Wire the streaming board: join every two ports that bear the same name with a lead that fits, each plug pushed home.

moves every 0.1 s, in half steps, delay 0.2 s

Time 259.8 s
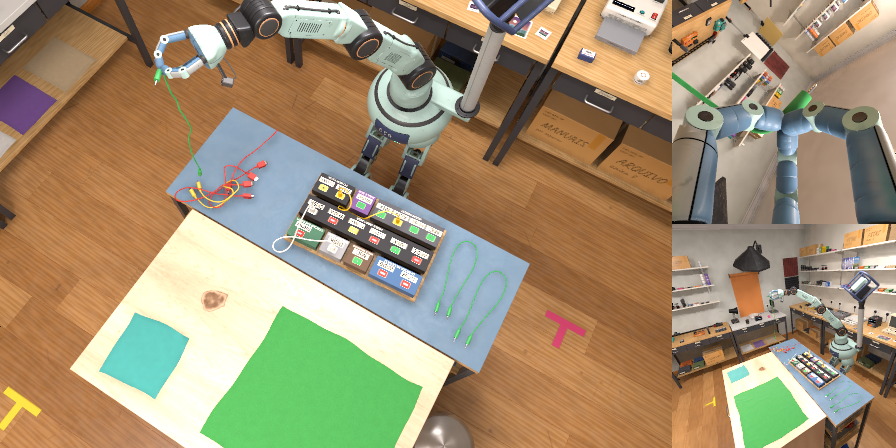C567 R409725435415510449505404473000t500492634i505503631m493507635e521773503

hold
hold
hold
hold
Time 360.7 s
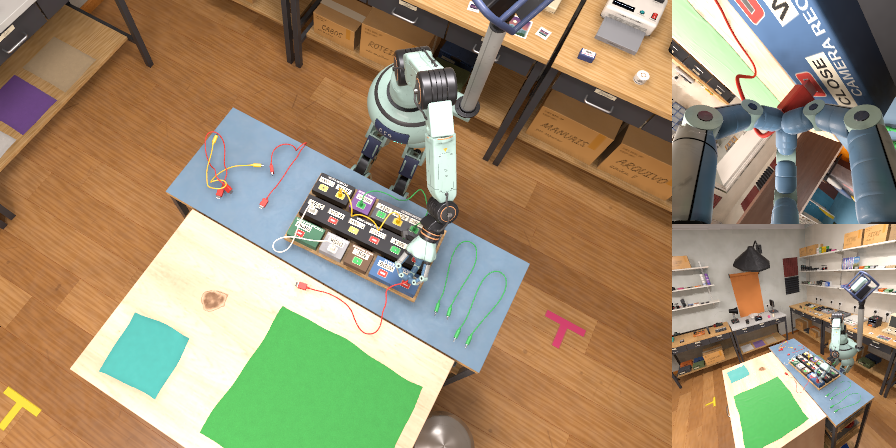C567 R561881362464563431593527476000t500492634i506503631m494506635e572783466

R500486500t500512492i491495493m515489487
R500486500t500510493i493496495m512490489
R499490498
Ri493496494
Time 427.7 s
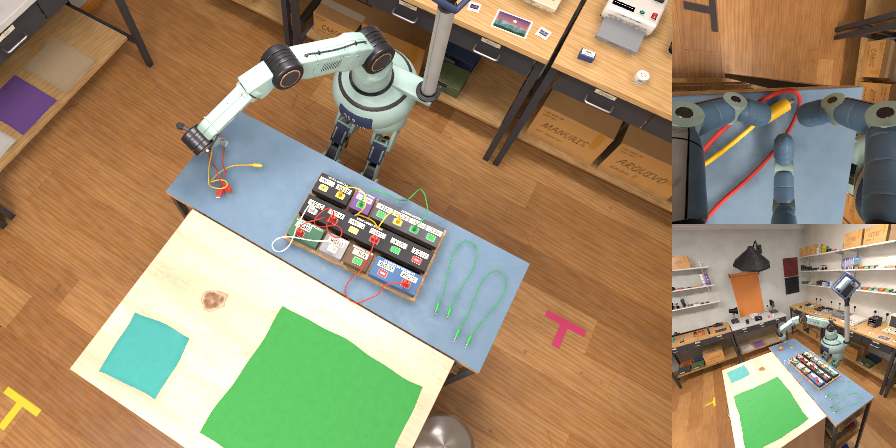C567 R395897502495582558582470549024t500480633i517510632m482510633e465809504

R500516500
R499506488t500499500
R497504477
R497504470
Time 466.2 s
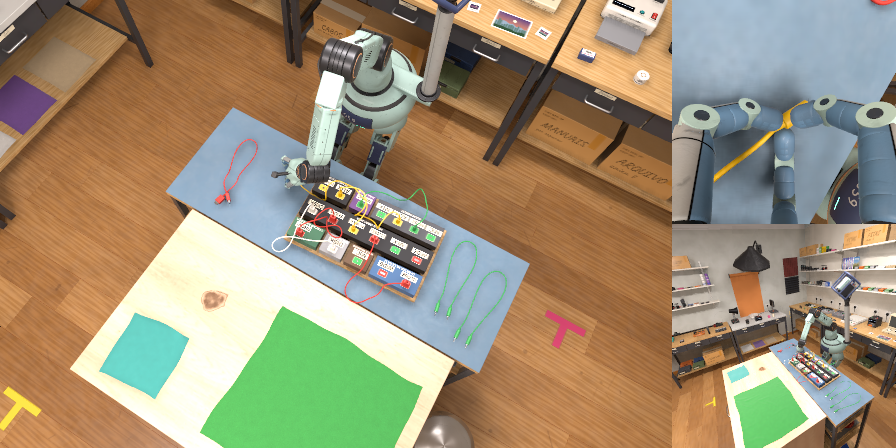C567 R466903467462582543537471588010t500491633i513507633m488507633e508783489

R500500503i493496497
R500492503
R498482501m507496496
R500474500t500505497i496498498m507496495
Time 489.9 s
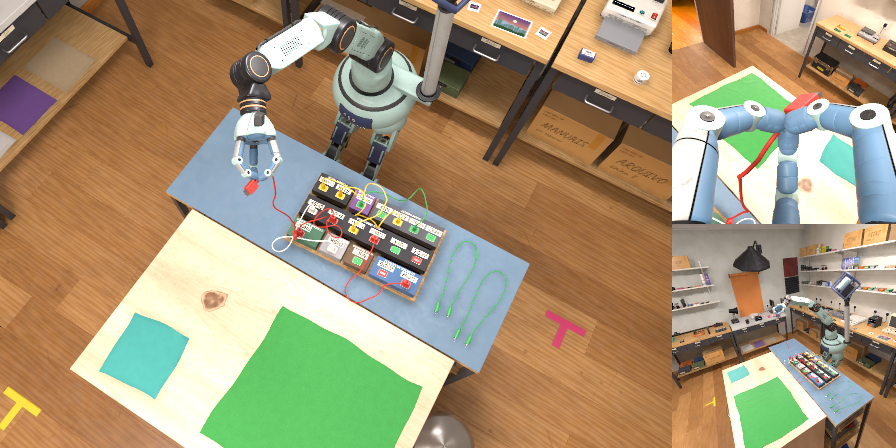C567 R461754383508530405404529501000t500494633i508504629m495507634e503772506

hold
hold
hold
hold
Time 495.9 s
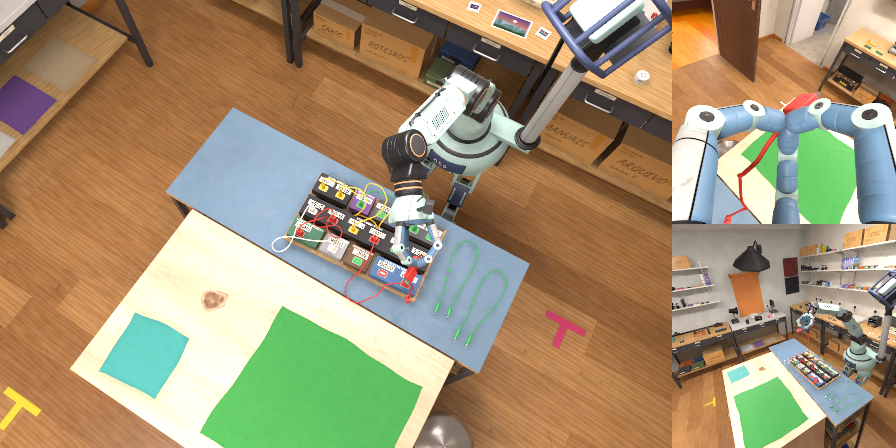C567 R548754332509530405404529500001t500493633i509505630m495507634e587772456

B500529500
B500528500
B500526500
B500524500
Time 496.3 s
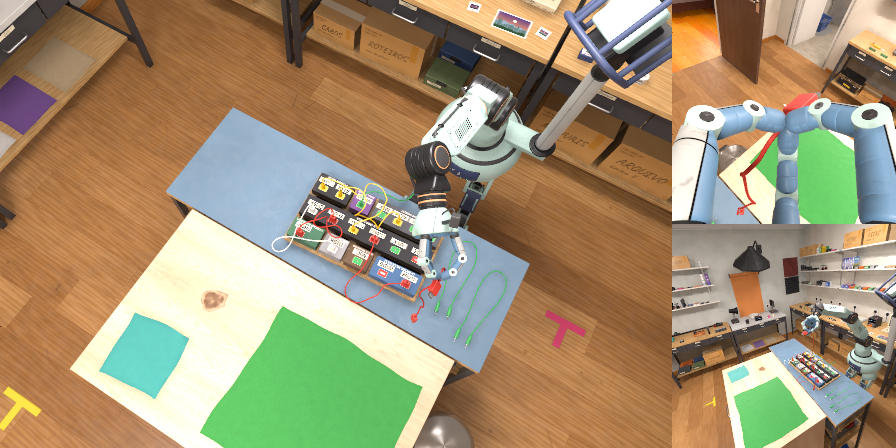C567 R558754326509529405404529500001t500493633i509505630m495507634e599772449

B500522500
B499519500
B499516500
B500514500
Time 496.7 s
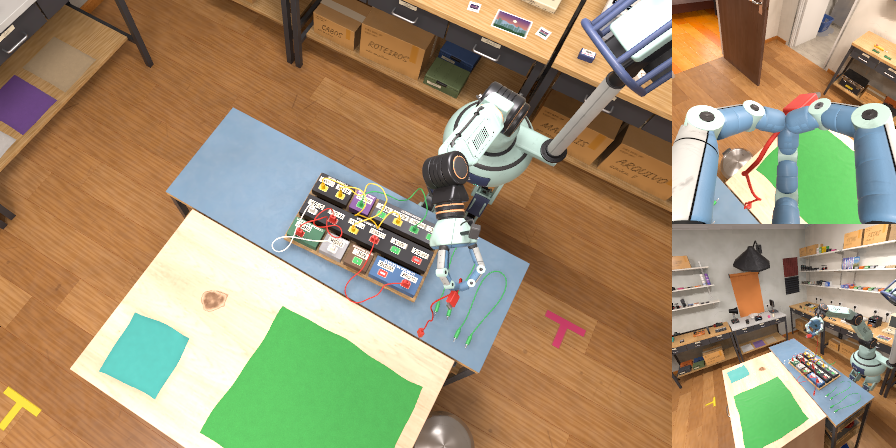C567 R568754320509530405404529500001t500493633i509505630m495507634e608772444

B500512500
B500509501
B500507501
hold
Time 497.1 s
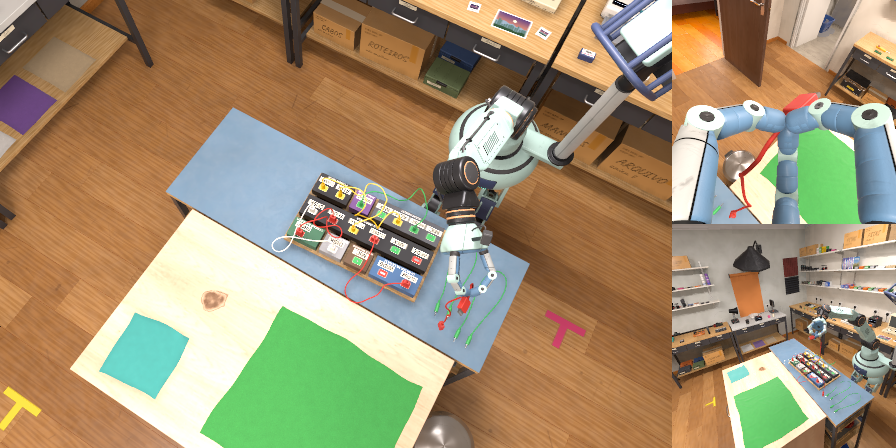C567 R572754317509530405404529500001t500493633i509505630m495507634e614772441

hold
hold
hold
hold
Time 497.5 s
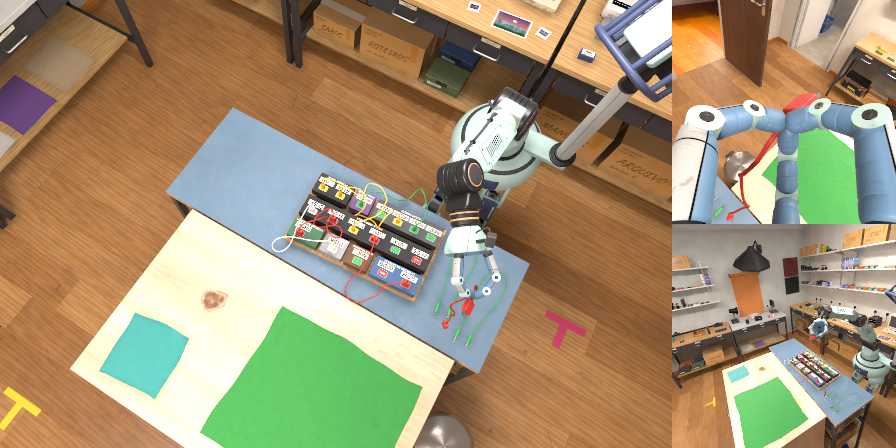C567 R574754316509530405404529500001t500493633i509505630m495507634e615772440

hold
hold
R497504490
R494510479498498501500
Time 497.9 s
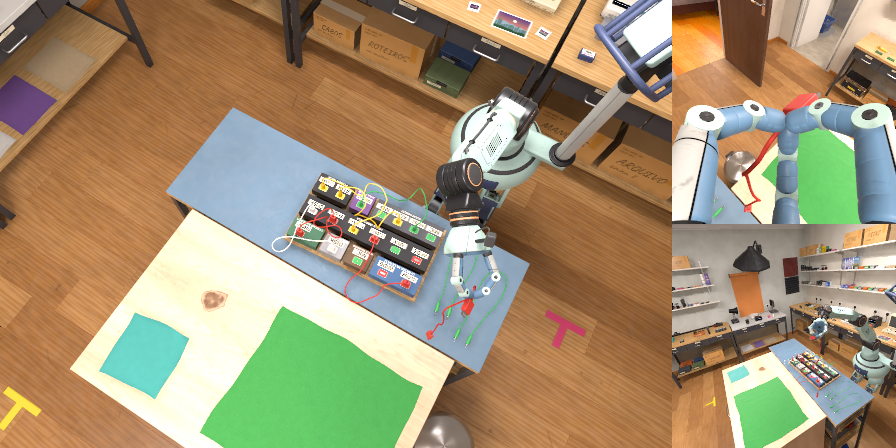C567 R574754316509530405404529500001t500493633i509505630m495507634e615772440

R491518469496498501500
R490520465
R489522463496502498500
R489522463
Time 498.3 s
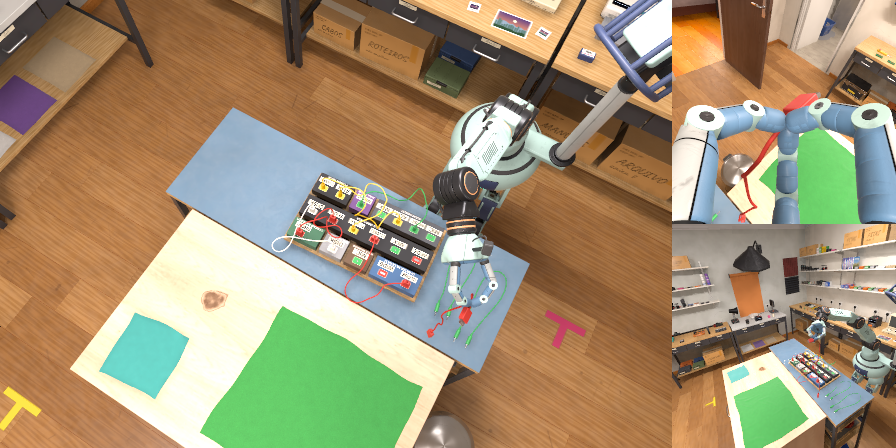C567 R573757312510528404404528499001t500493633i509505630m495507634e613775436

R490526465496502495500
R490530465496504495500
R490530465496504495500
R490532465496504495500
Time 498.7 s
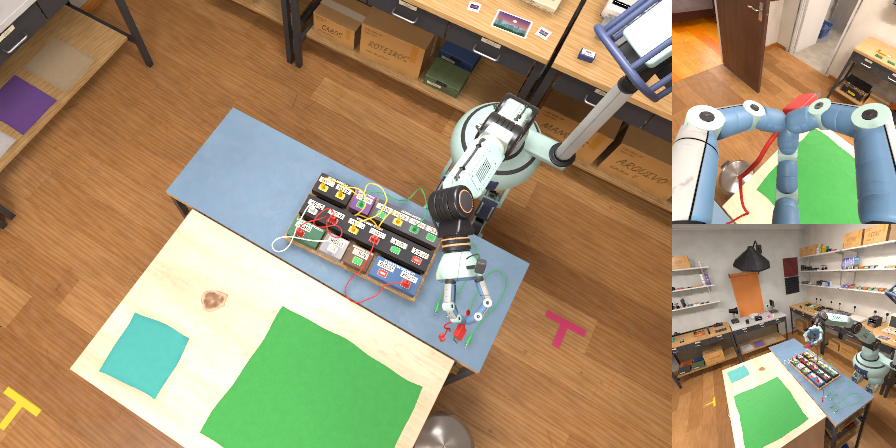C567 R570762304509526404405531500001t500493633i509505630m495507634e609783429

R489538463497504492500
R490544465498506491500
R492558471505508486500
R494568482510510480500
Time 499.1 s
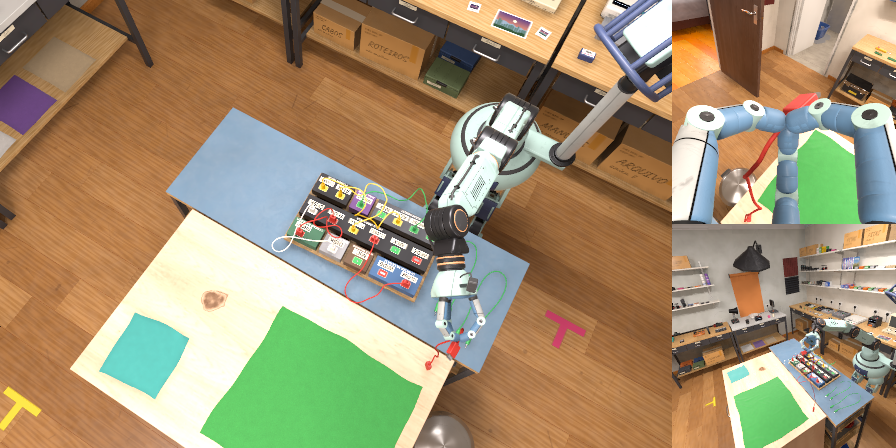C567 R568770296507524403406535502001t500493633i509505630m495507634e607790423

R497572505517510476500
R499570531522512473500t500505497
R501566550523514474500
R501566560523514474500
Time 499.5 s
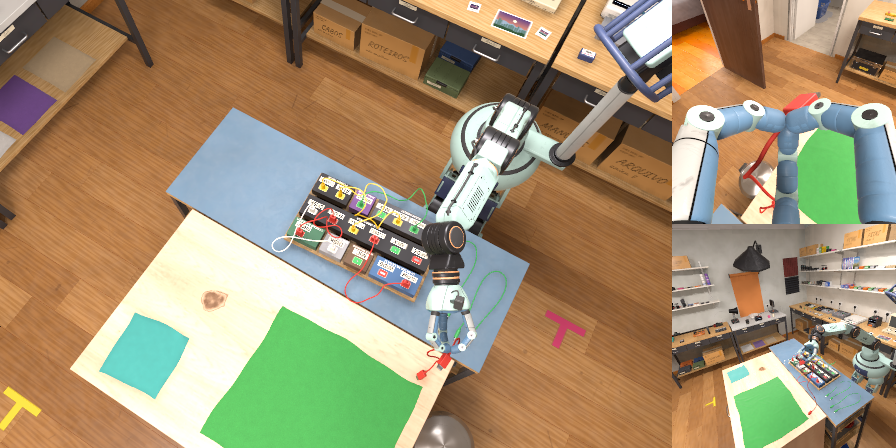C567 R567785294504532405413548512001t500493633i509505630m495507634e609790423

R498568565525514473500
R493570566525514473500
R490568569525516473500
R488564573523516472500
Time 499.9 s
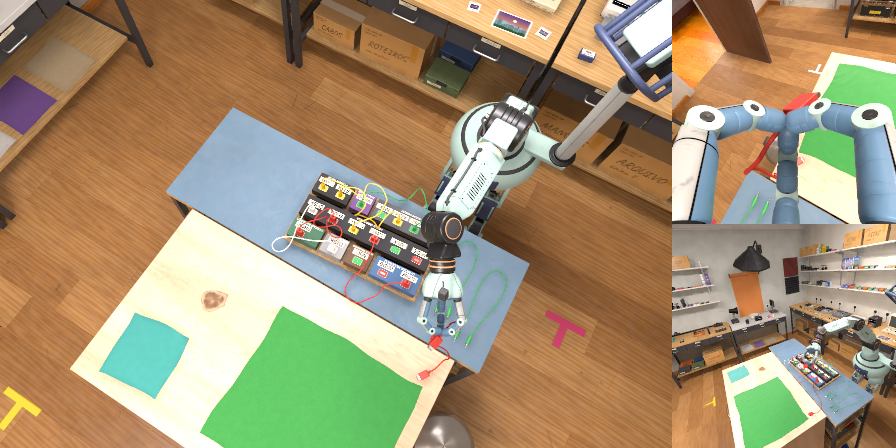C567 R567800307502546411427561530001t500493633i509505630m495507634e613777433

R485560575523514472500
R479558577523514472500
R478558576522514470500
R477558574522512470500
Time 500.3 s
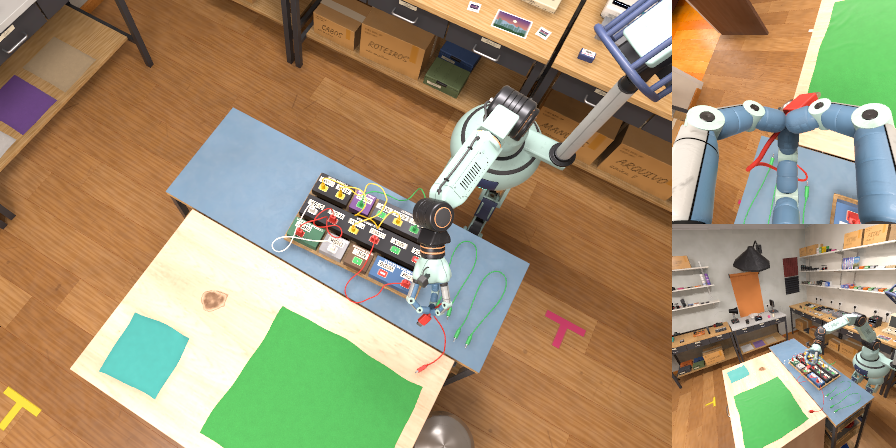C567 R564814323504559419445569548001t500493633i509505630m495507634e615771440

R476558570522510470500
R475558565522510470500
R476560560522508470500
R475562555521506468500
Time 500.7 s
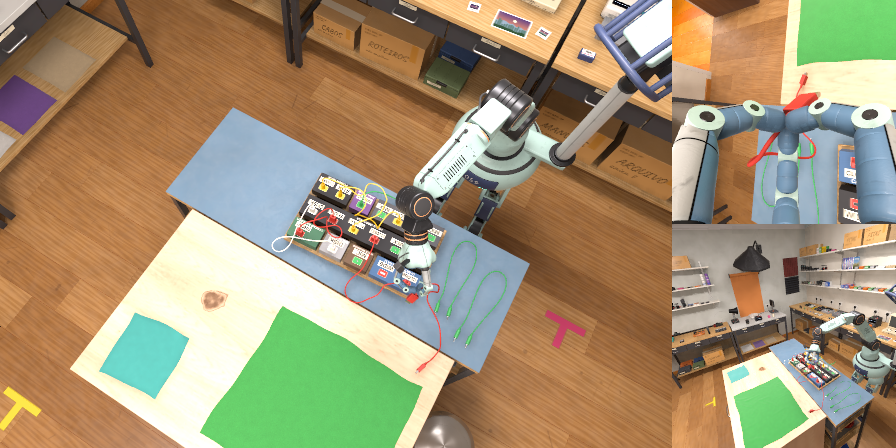C567 R559827339511569429466570563001t500493633i509505630m495507634e612770444

R471566553523506467500
R469568552521504468500
R469570552521504468500
R470574549520504467500
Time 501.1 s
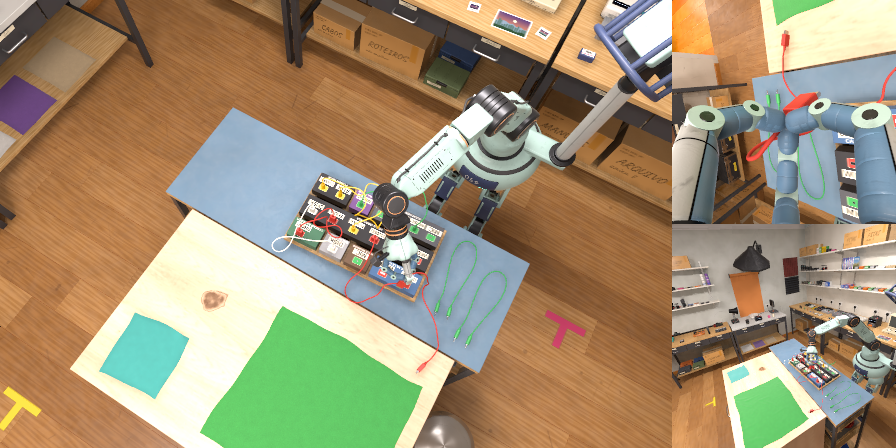C567 R554839350523575438484566574001t500493633i509505630m495507634e604775444

R471582548520502467500
R473586544518500468500
R476594541518500471500
R480596536516500472500
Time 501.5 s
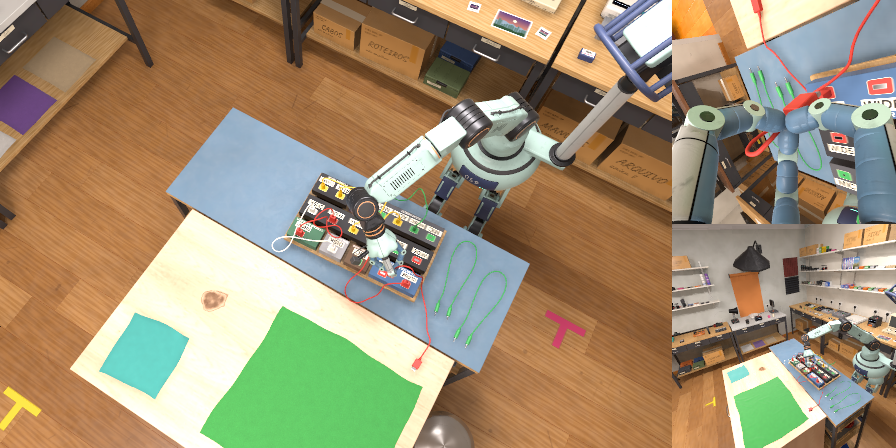C567 R547857363543575450502554584001t500493633i509505630m495507634e591787441

R485580527511502481500
R491556517507502489500
R497528510
hold
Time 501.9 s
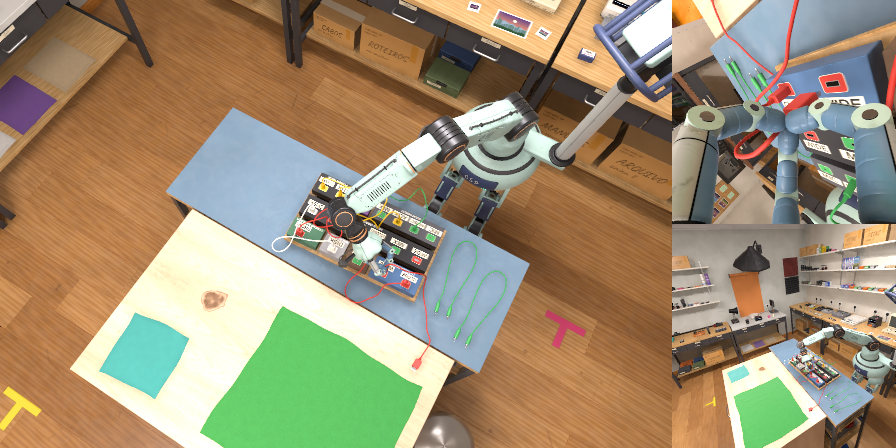C567 R544874369554572457511545589001t500493633i509505630m495507634e580803439

hold
hold
R497502500495498497500
R494506502485494491500
R494510505484494490500
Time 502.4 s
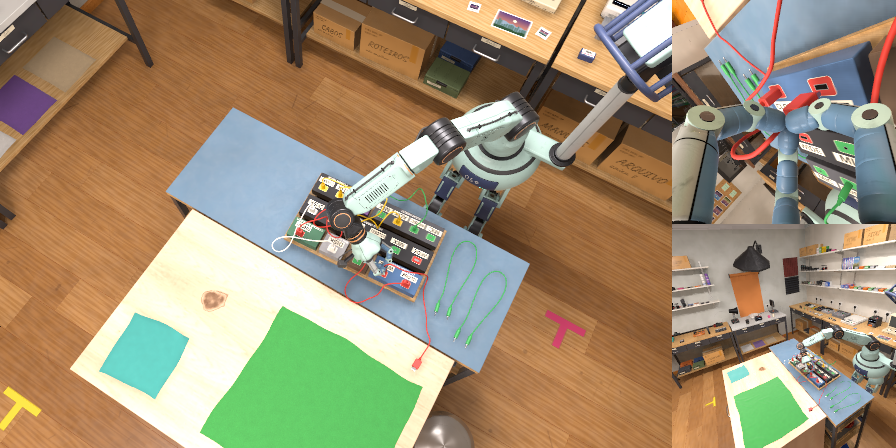C567 R543878370556572458512544589001t500493633i509505630m495507634e579805439

R498510501
R503510500498500497500
R506508501
R506508501
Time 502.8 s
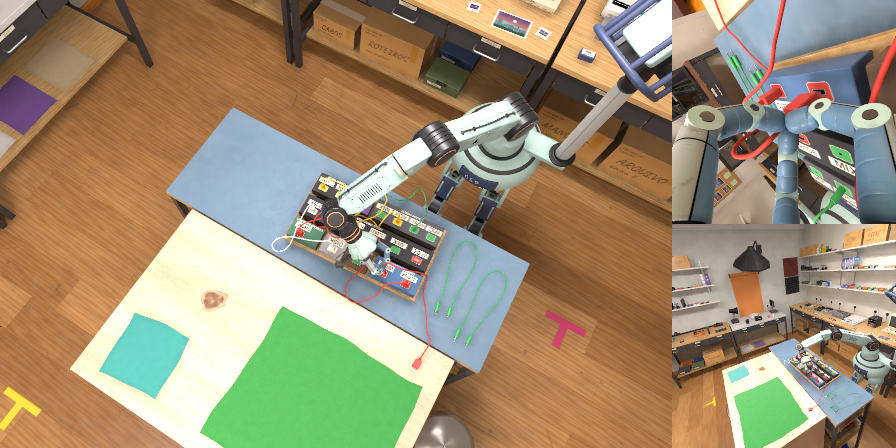C567 R543879371561565454511550586001t500493633i509505630m495507634e576810440

R504506499
R503506500
R500510500
R499516498
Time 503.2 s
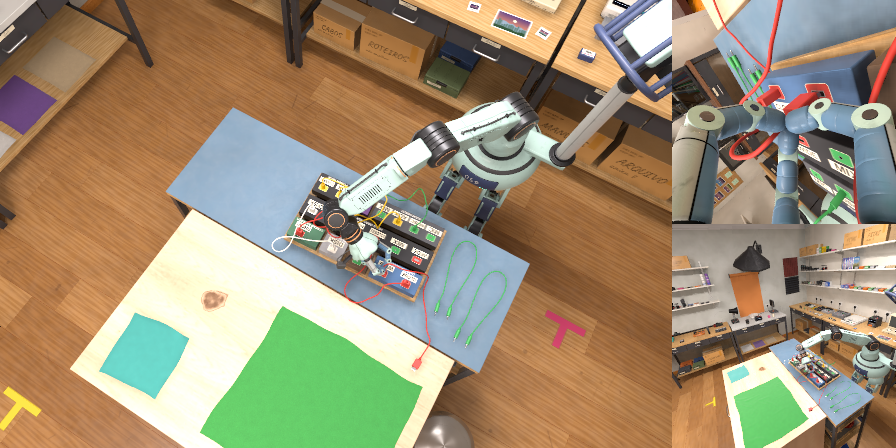C567 R544880371561564454512550585001t500493633i509505630m495507634e576810440

R500520500
R502522499
R503526498
R505530496
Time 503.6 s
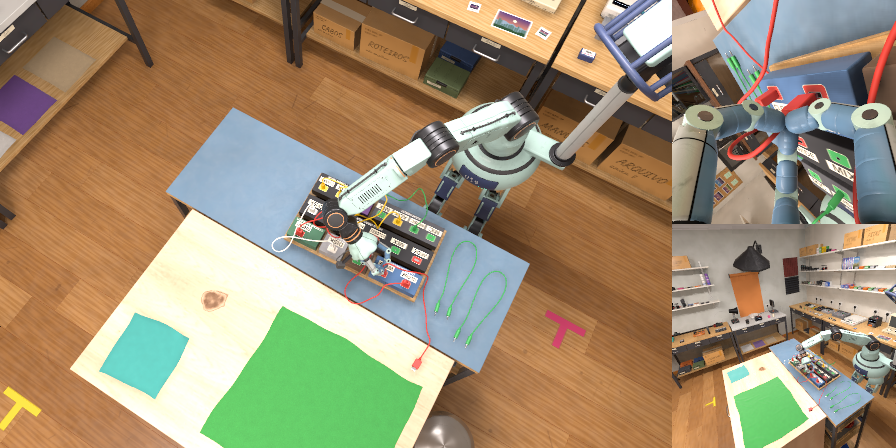C567 R543881371561564453512551585002t500492632i509505630m495507634e575811440

R506530495
R508528494
hold
hold
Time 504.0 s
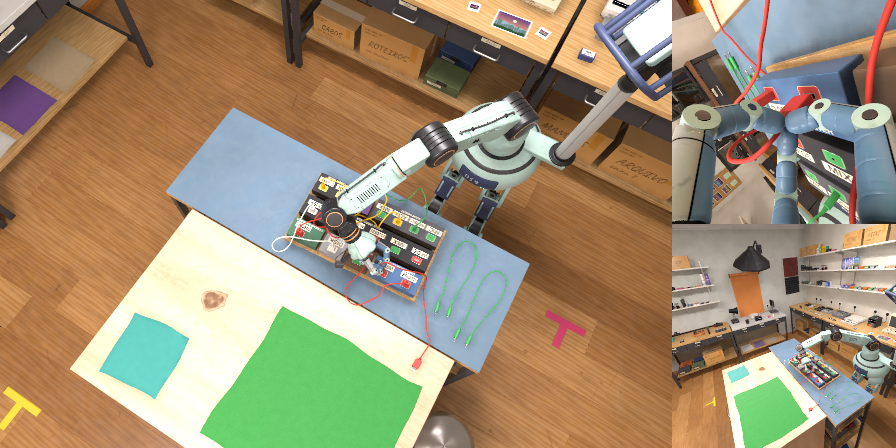C567 R542882372561564453512551585002t500492631i509505630m494507633e575812440

R513512490507500505500
R514500489510502510500
R517498489511504514500
R514502492512504516500
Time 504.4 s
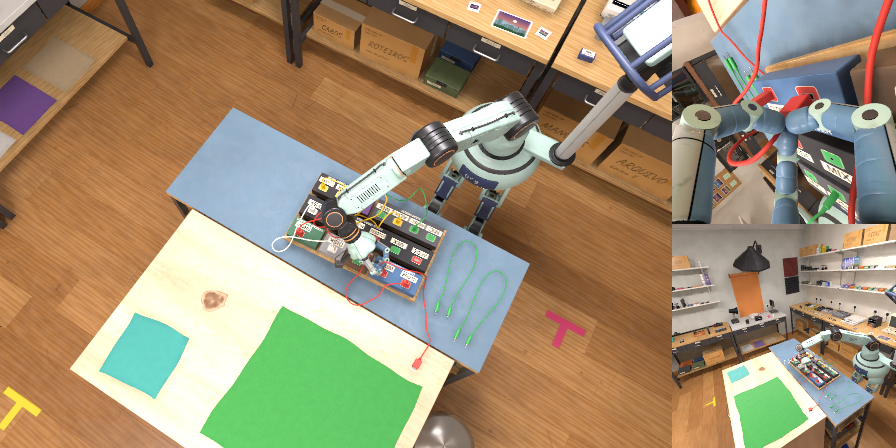C567 R542882372560566454511550586002t500492631i509505630m494507633e575811440

R511504494514502517500
R506504495512502516500
R505506496507502509500
R503506498
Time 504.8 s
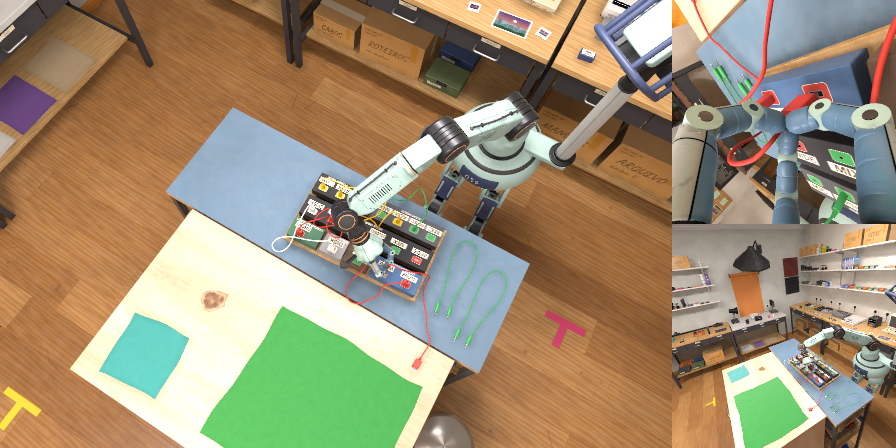C567 R545881370551575458508544589002t500493632i509505630m495507634e581802438

hold
hold
R502504499
R502500499
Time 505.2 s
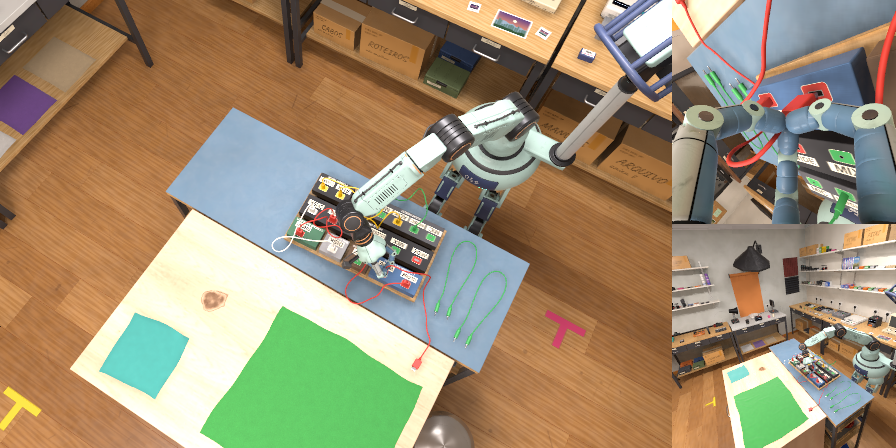C567 R545881370547579460507542591002t500493632i509505630m495507634e583800438

R498496501
R494496502
R492496503i499499499
Rt500506497i498499499m507491493
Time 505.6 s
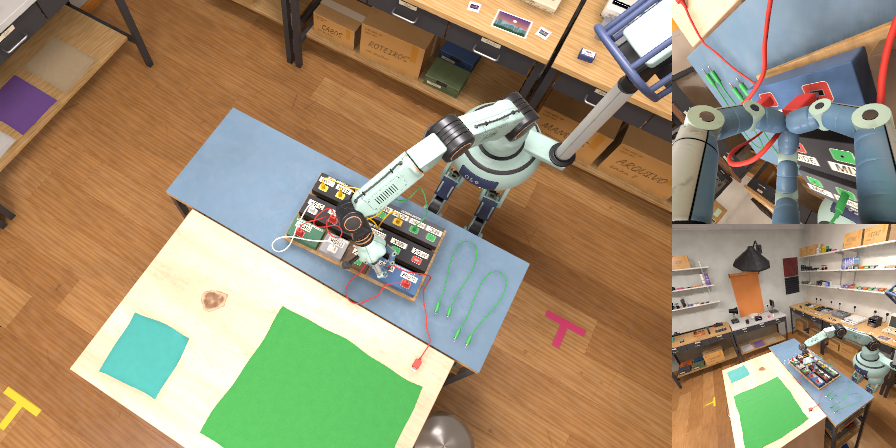C567 R545880370547579460507541591001t500494633i509506630m495508635e583800438

R498502501i497498498m508491492
R500506500t500506496m509490491
R500506500t500507496i496498498
R502506499
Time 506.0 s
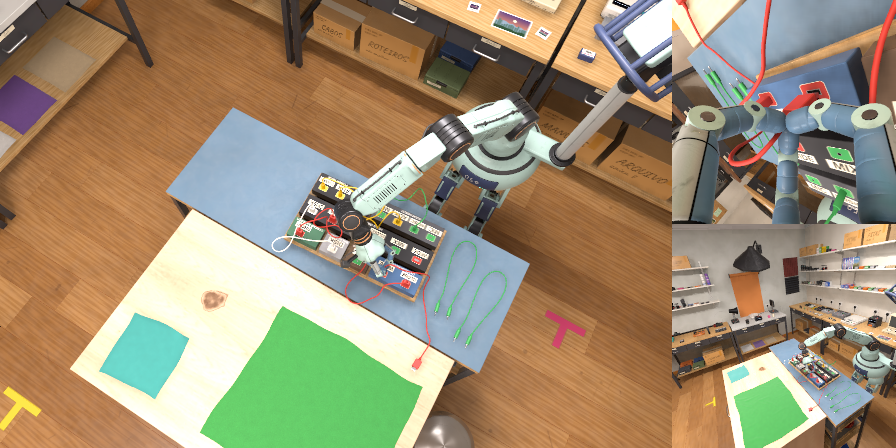C567 R544880370547579460507541591001t500494633i509505630m495508635e582800438

R502508499
R500512500t500508495i495497497m511489490
R500516500t500509494i494496495m512488488
R500518500i493496495m513488487
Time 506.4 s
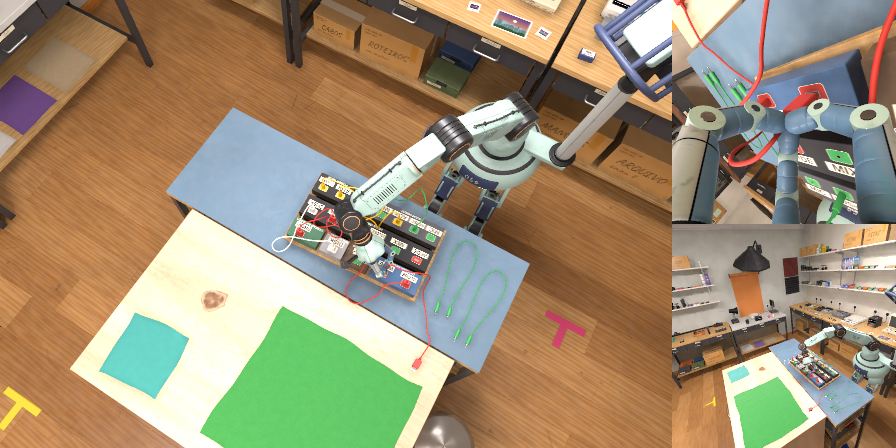C567 R544881370547579460507542591001t500494633i508505630m495508635e582800438

R500520500t500510493i493496494
R500524500t500511493i492496494m514487486
R500524500m515487485
R500524500t500512492i491495493
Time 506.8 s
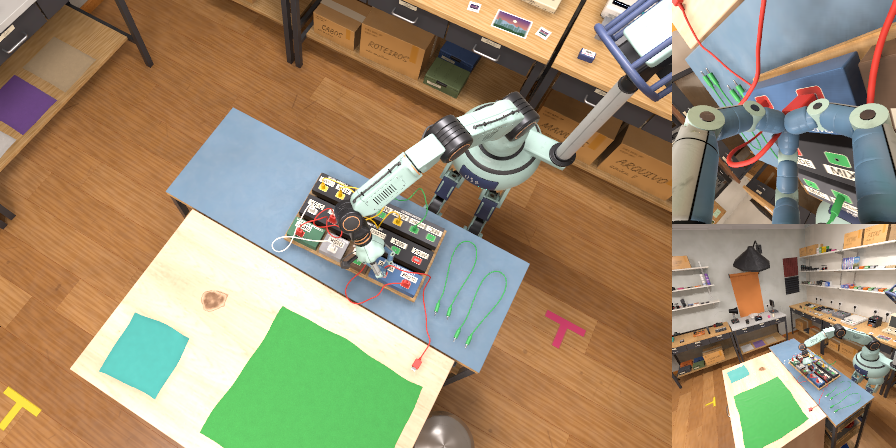C567 R544882370547579460507542591001t500494632i508504629m495508635e582801438

Ri490495493m516486484
Rt500513492i490495493m517486484
Rt500514491i489494492m517486483
Rm518486482
Rt500515490i488494491m519485481
R500512497
R500502497m519486481
R499498498t500510493i491496494m514489486
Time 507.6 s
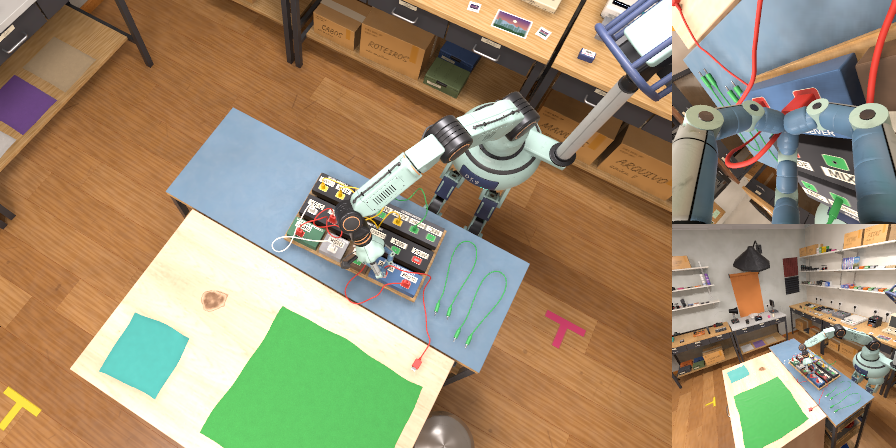C567 R544883370547579460507542590001t500493632i508504629m495507634e582802438

R498496501t500501497i497499499m504494493
R497494502t500487500i508505503m490502498
R495490504t500486501i510506503m488503498
R492482506t500486501i509505503m487503499
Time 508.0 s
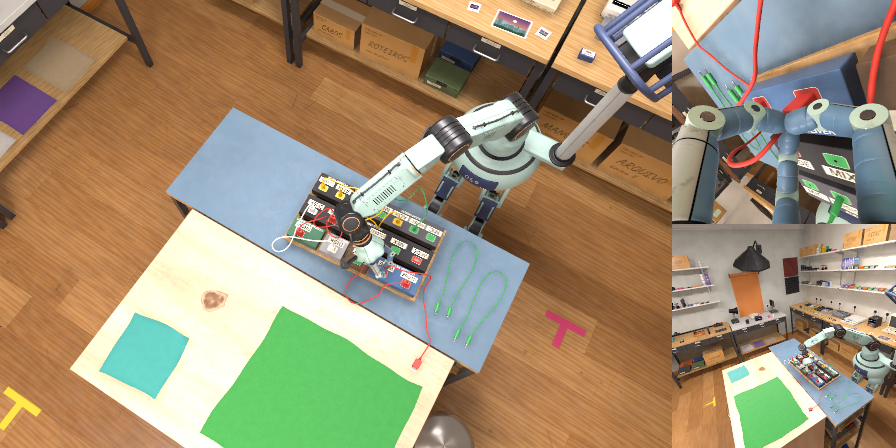C567 R544883370547579460507541591001t500494632i508504630m495508634e582801438

R489478509t500495500m493502500
R484464512m498500501
R481450515t500502500
R487450510497504502500m501499500
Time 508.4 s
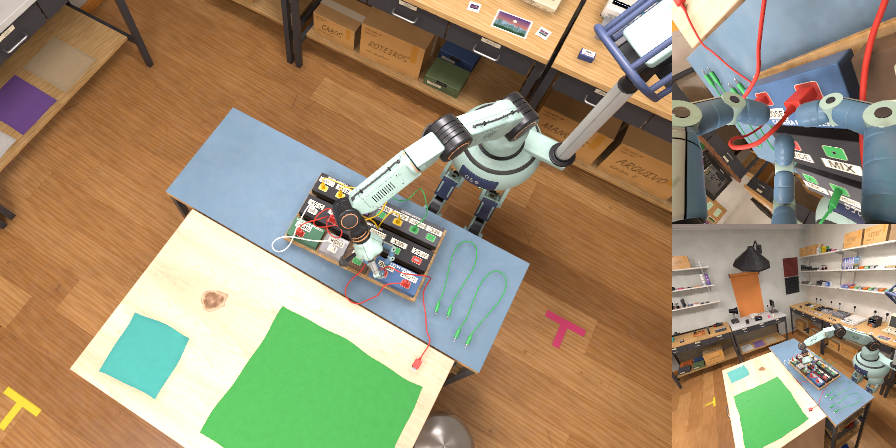C567 R542879371547579460507541591025t500478633i517510632m482510632e582800439

R496458501491508505500
R505466491481512505500
R512470480474518505500
R519476470471524508500
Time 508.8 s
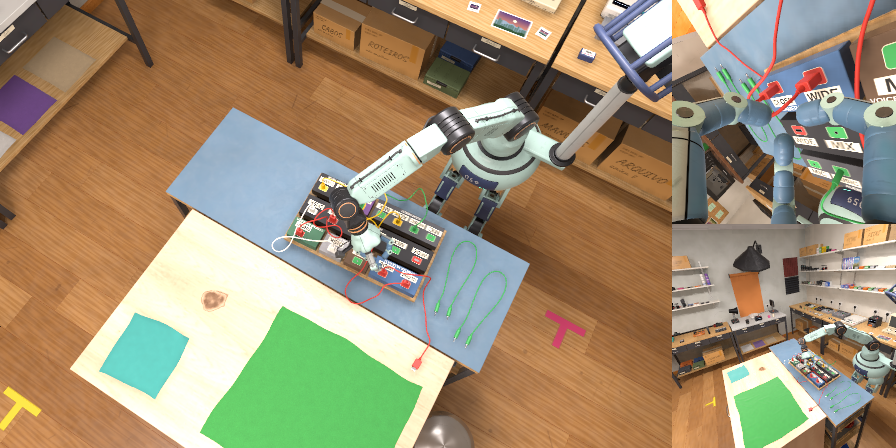C567 R540869373544578456509544589024t500480633i517510633m483510633e583795442

R523486464473526508500
R528494458476526511500
R531498453479528512500
R535502447483530514500
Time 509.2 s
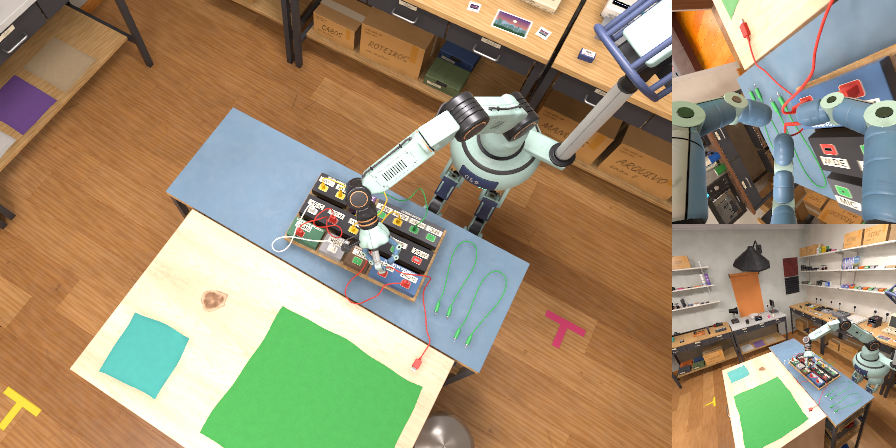C567 R543864367532569435519562576023t500480633i517510633m483510632e591784446

R538506442488532517500
R542512434493532521500
R546516429497532522500
R549524423504530522500
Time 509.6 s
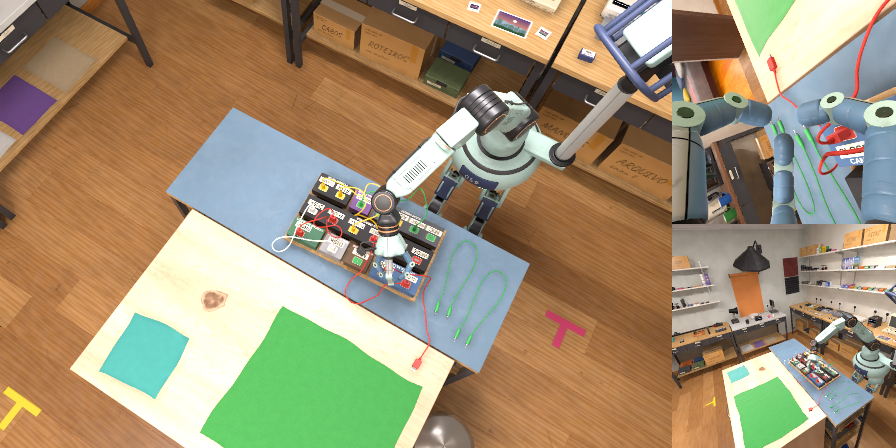C567 R550864355509562422528574562023t500480633i517510633m483510632e601776445

R550528418510530520500
R552536414516528518500
R552538414520528512500
R537526433515522509500
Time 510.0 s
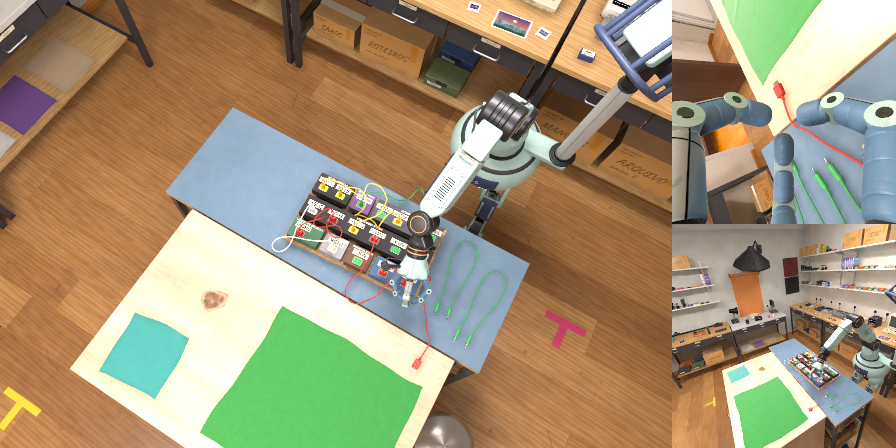C567 R558868341485562423529577557023t500480633i517510633m483510632e612775437

R520516461510512503500
R514514476507506499500
R510512477506504498500
R509510475506504498500
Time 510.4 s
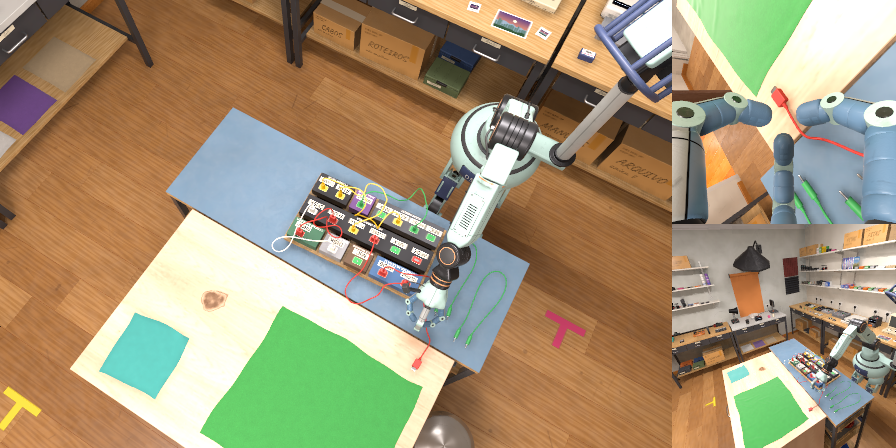C567 R566875326468569435534572560023t500480633i517510633m483510632e618780427

R508510478509504498500
R510512480507504499500
R510510480504506499500
R510518474508508497500
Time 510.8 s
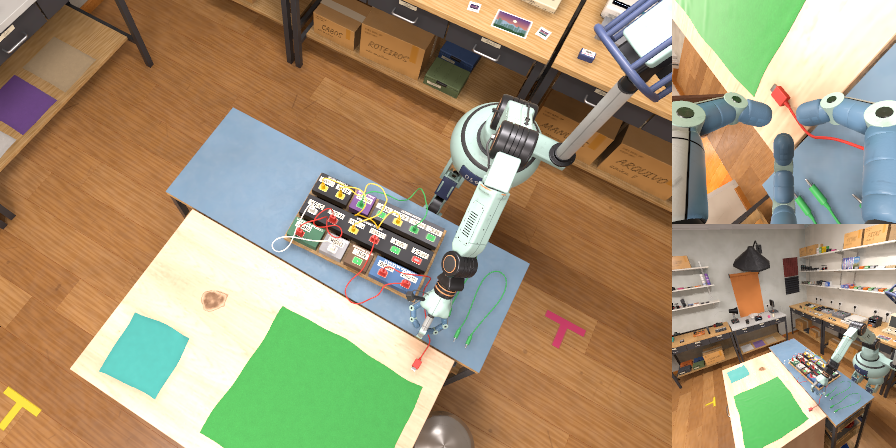C567 R569878321466573441537569563023t500480633i517510633m483510632e619783423

R517544454515512490500
R523564439519514488500
R516564452515510490500
R506546475508506494500
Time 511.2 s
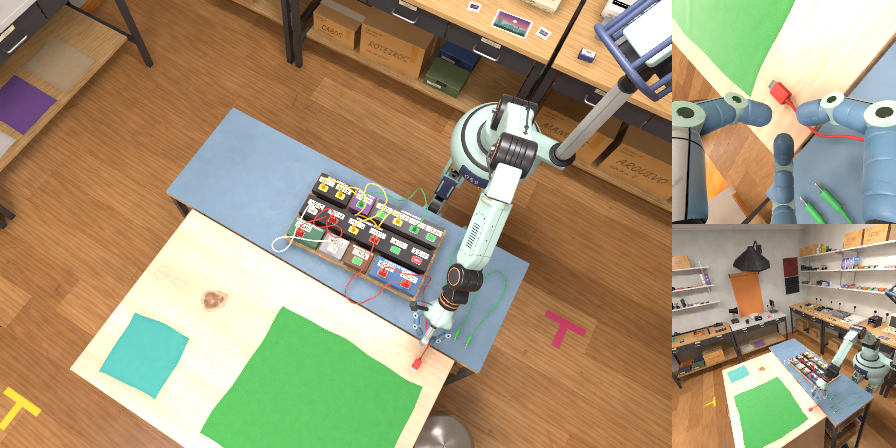C567 R571884315465578448543563565023t500480633i517510633m483510632e620791416

R501522492
hold
R500500500
hold
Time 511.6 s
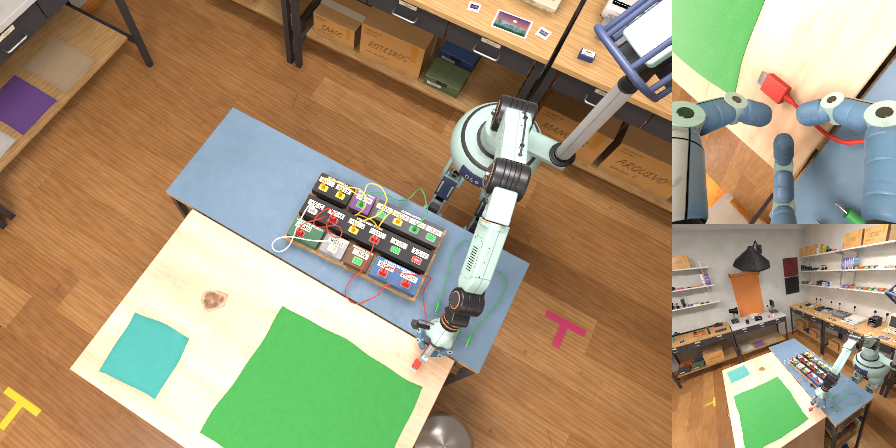C567 R573894308467584456550555567023t500480633i517510633m483510632e619803408

R495502497
R485512487498496501500
R478524479497494502500
R482536481497494502500
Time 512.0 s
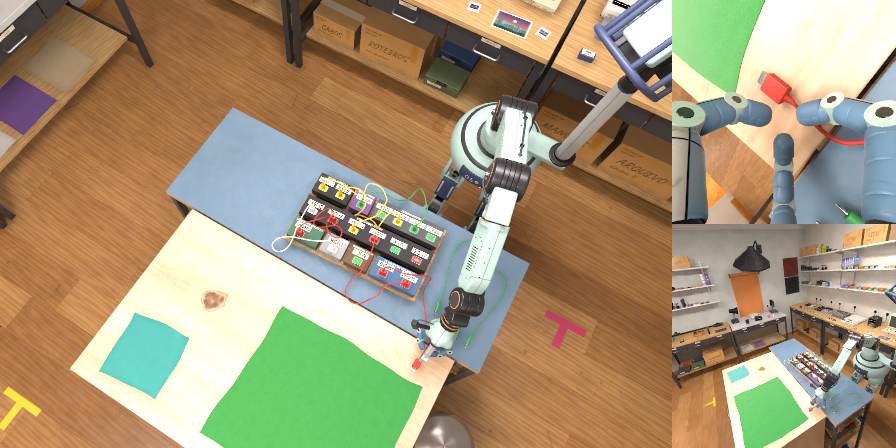C567 R573894308467583456550555567023t500480633i517510633m483510632e619803408

R490540487
R497530492
R499518498
R500512500t500505500i496498500m504499501
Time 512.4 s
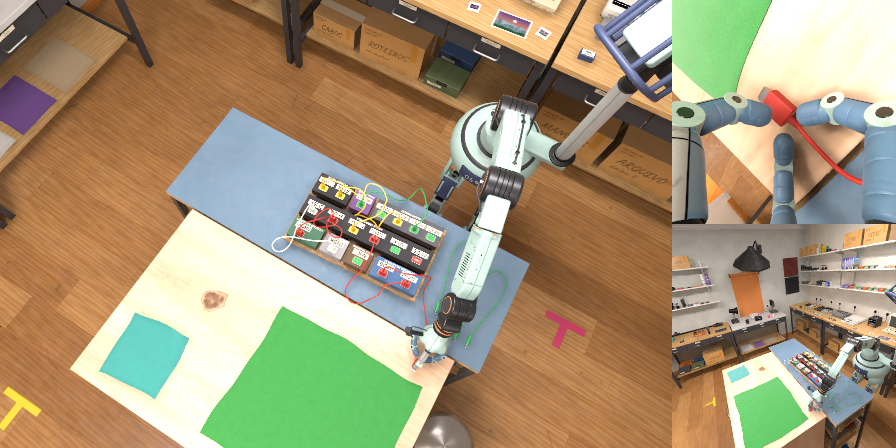C567 R570901304467582454547557568023t500480633i517510633m483510632e617811405

hold
R499512498500500500500i495499500m504500501
Rt500504500i495499500m505500500
Rt500504500i495499500m505500500
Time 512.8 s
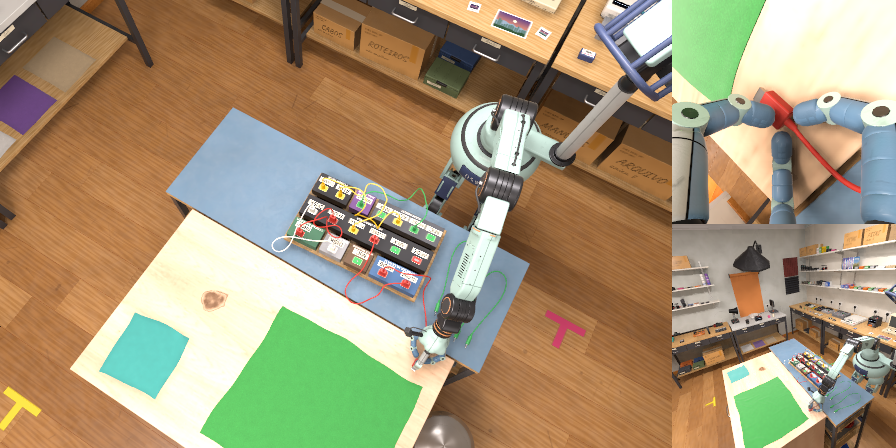C567 R570902304467582453547557567017t500484633i516507632m485507632e617812405

Rt500499500i499501500m501502500
Rt500502498i495498497m506499497
hold
R499508498t500503498i494499497m506499497
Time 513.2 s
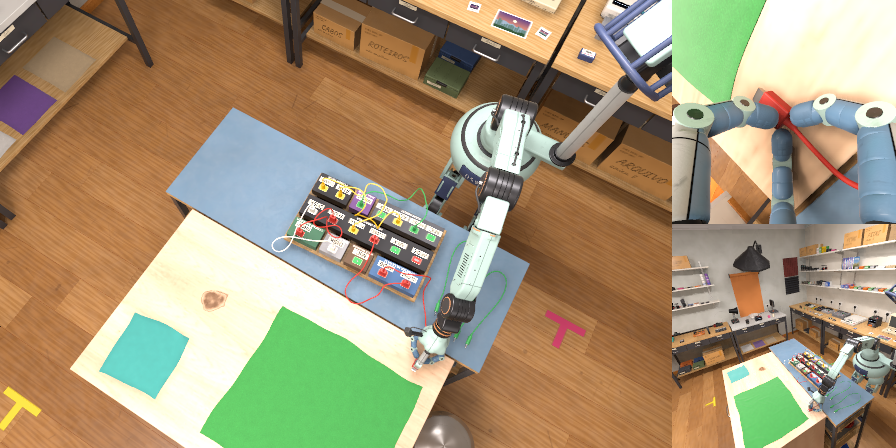C567 R570902304467582453547557567013t500486633i514506633m486506633e617812405

R499498498
R499488498t500502500
R499476498t500502500
R500468500i497498499m503499499
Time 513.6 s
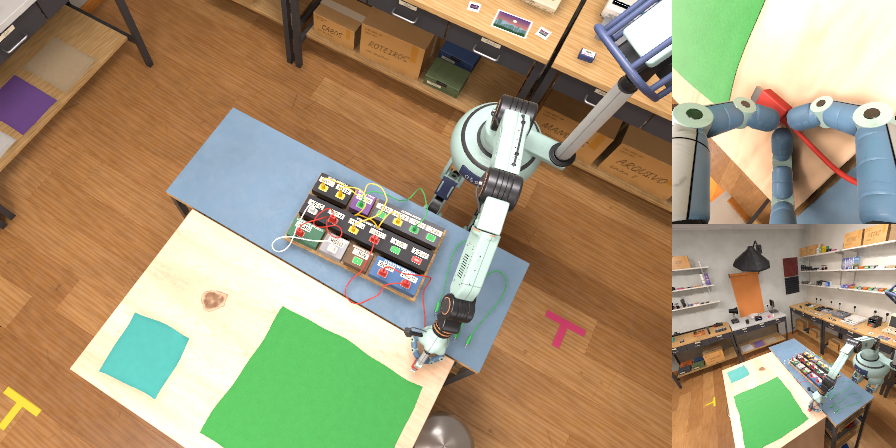C567 R570902304468582453547557567007t500488631i510505631m490505631e617812405

R500464500t500503499i496498498m504498498
R500466500i495497497m505498497
R500478500t500503499i494497497m506497497
Rt500503499i493497496m507497496
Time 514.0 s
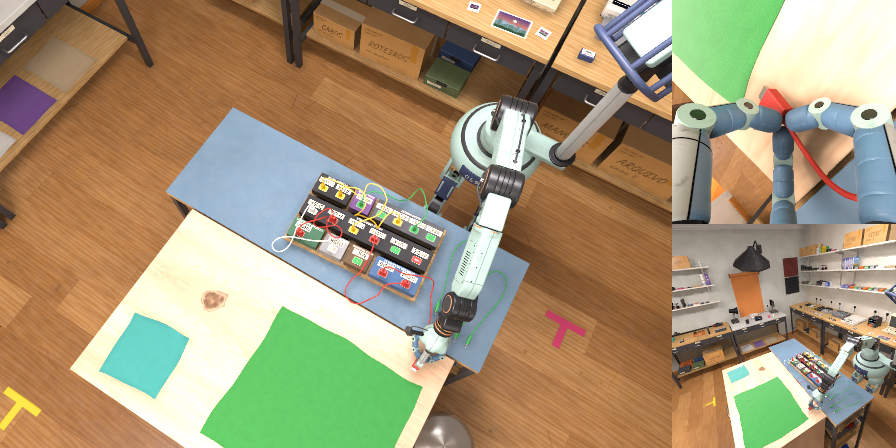C567 R569896303467582453547557567005t500490631i509505631m491504631e617808407

Rt500503498i492497495m508497495
Rt500504498i491497494m509497494
Rt500504498i490496494m510496494
R500488503500496503500t500504498i490496493m511496493
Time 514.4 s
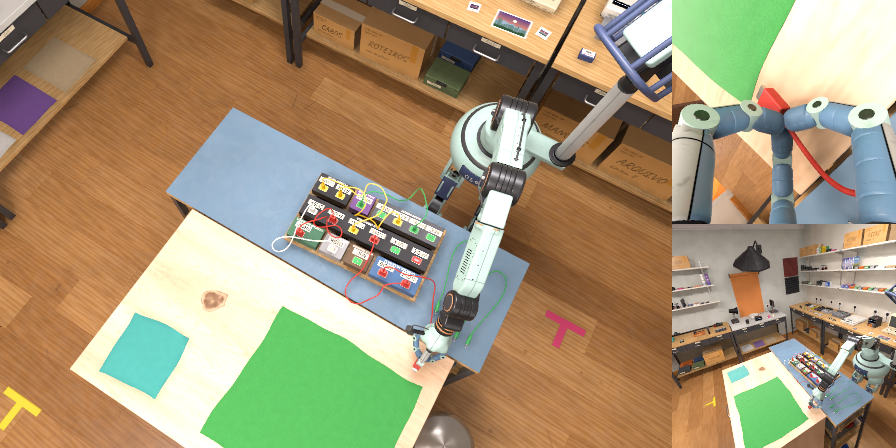C567 R570893304467582453547557567002t500492630i509503631m491503631e617807407

R501466507502492509500t500505497i489495492m512495492
R500454513504488515500t500506497i488495491
R502454519509482521500i487494491m513494491
R502462522513480526500t500507496i486494490m514494490
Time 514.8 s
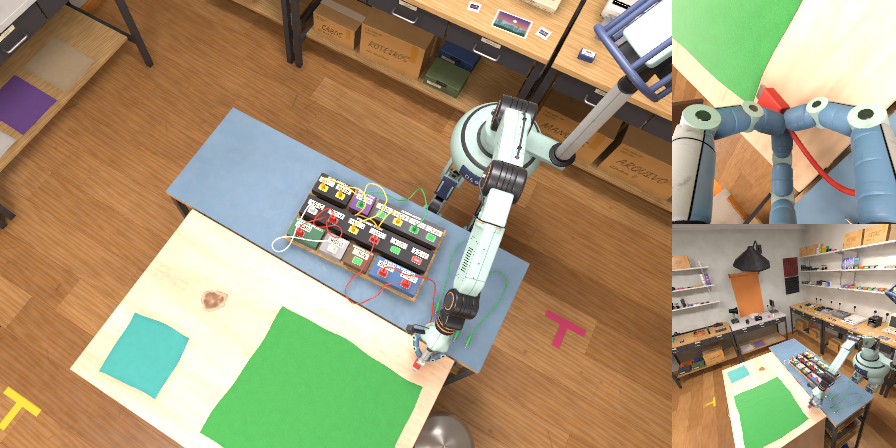C567 R569890304466581452543558569001t500493630i509503632m491503632e618804408

R501466524514478527500i486493489m515493489
R500472526514478527500t500508495i485493488
R501474527515478526500
R501476527515476526500
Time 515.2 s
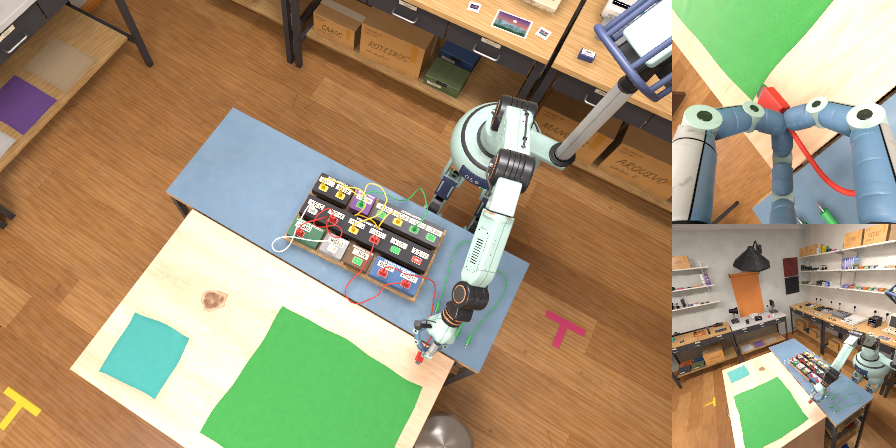C567 R570881309459578453522558578001t500494630i509503632m491503632e621796412

R501478527515476526500
R501482527515476526500
R502482529515476526500
R502484529516476523500
